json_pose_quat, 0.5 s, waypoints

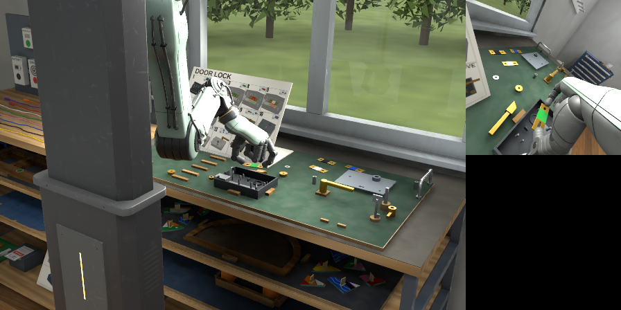R 553 49 79, 5 0 -100, 23 -97 1, 35, tips 21 19 134, 21 93 135, 8 54 76, -13 52 67. Base. Camera -800 -758 735, 78 51 -37, 55 -83 1
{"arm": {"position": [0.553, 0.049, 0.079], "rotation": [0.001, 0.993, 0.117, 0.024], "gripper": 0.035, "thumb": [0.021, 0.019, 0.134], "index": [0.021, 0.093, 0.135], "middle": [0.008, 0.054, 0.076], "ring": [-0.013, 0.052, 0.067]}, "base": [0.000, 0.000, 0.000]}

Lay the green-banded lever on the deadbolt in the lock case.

{"arm": {"position": [0.509, 0.053, 0.053], "rotation": [0.004, 1.000, 0.002, 0.020], "gripper": 0.020, "thumb": [0.021, 0.033, 0.131], "index": [0.023, 0.080, 0.131]}}
